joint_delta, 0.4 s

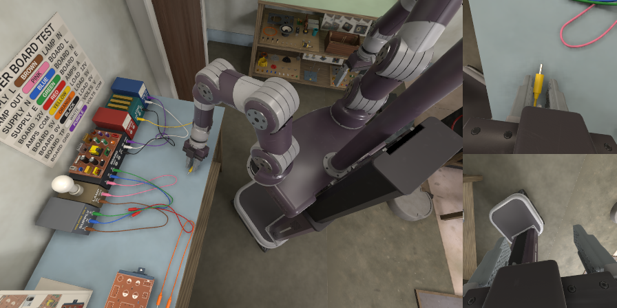R joints 52 -9 22 137 0 31 -31, 189 -354 225, 0 0 -100, -35 -94 0, 94. L joints 15 18 73 78 -64 34 160, 293 367 19, -22 46 -86, 91 41 -1, 23. Torso joints 756. Base. Camera -81 448 872, 35 -27 -90, -56 -83 4

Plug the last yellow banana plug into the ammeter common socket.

R500500500500500500501500 L499500505496492498503477 B500500500
